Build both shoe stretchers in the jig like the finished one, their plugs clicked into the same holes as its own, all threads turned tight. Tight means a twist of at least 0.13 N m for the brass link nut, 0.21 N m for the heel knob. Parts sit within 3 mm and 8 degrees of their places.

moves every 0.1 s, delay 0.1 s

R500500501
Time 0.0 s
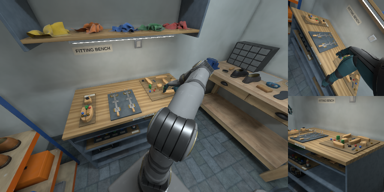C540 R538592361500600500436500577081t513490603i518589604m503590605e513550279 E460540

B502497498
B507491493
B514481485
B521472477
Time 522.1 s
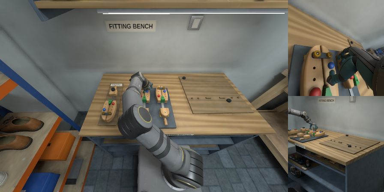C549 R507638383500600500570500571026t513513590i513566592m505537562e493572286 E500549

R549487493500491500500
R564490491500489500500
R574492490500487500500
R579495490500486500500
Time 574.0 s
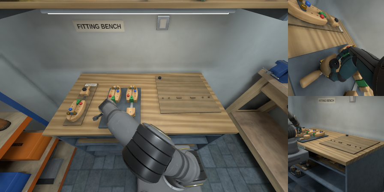C549 R443643338500600500458500591013t513521591i516556592m506538553e501558263 E500549

R499500500t509519490i500483491
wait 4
R501500501500500500500
hold
hold
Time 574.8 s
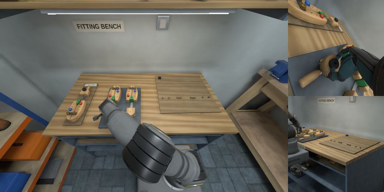C549 R443643338500600500458500591013t515521591i518556592m506538553e501558263 E500549

hold
R501500501500500500500
hold
hold
hold
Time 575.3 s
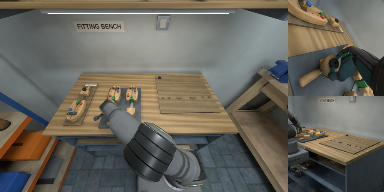C549 R443643338500600500457500590013t515521591i518556592m506538553e502557263 E500549

R500500500499502500500t506514494i500486493
R499500500t502504499i499496499
Rt500499500i500501500
Rt500498500
R499500500500499500500t500498500i500502500
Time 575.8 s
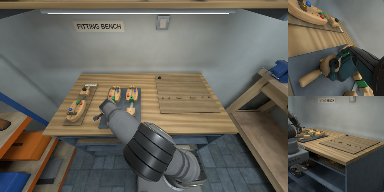C549 R443643338500600499457500590014t515520591i517557592m506538553e502558263 E500549

Rt500497500i500503500
R501500501t499495500i499506500m500499502
Rt499495499i498505500m500499505
Rt499498499i497503499
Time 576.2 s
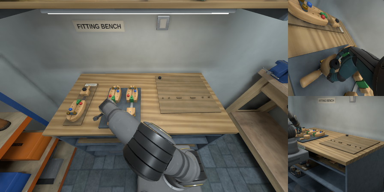C549 R443643338500600499457500590020t514517591i517560592m506538553e502558264 E500549

Rt500501499m500500505
Ri498500500m500500505
Rt500501500i499500500
hold
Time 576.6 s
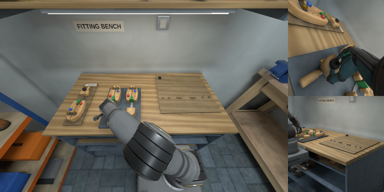C549 R443643338500600499457500590022t514515590i514563591m506537560e502558264 E500549

Rm500500501
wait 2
R501493500t499497500i499503500
R502487501
R506483507499502501500
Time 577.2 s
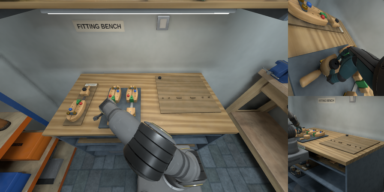C549 R443642338500600499457500590024t513514590i513565591m506537562e502557263 E500549

R514484515498506501500t500499500i500501500
R527487528497511503500
R539490539496516504500
R548493549496519506500
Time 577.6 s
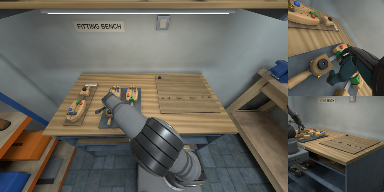C549 R449636344497600497465502594026t513513590i513566591m506537562e505556265 E500549

R552495553496521506500
R554496554498522507500
R555497554499522507500
R554499554500522508500
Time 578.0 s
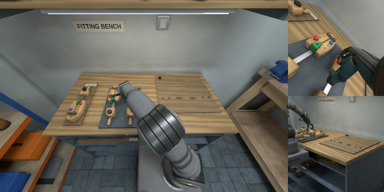C549 R467635363488599495491504599026t513513590i513566591m506537562e508555273 E500549

R554500553501522508500
R554501553502522508500
R554500552504522508500
R553501552505522508500
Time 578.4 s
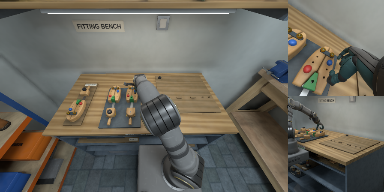C549 R486635382477597500518504598026t513513590i513566591m506537562e509558283 E500549

R553502552506522508500
R553504552507522508500
R553505552509522507500
R553506551510522507500
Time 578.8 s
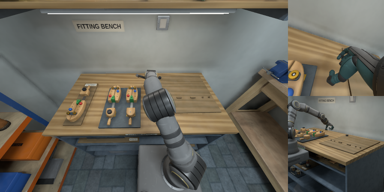C549 R505635402469594515544500590026t513513590i513566591m506537562e511564295 E500549

R553507551511522507500
R552509550512522507500
R550511549513522506500
R544514544512519505500
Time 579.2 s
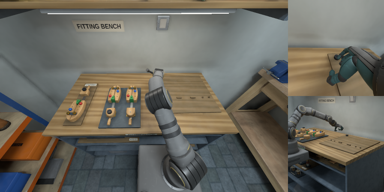C549 R525638421468588536568494574026t513513590i513566591m506537562e513574308 E500549

R537515537511516503500
R525515525508510502500
R514514515505506501500
R505509506
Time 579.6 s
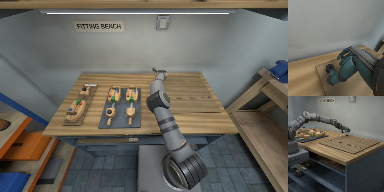C549 R537644434473581551580490559026t513513590i513566591m506537562e515590317 E500549

R502504502
hold
hold
R498504504
R496508508501501501500
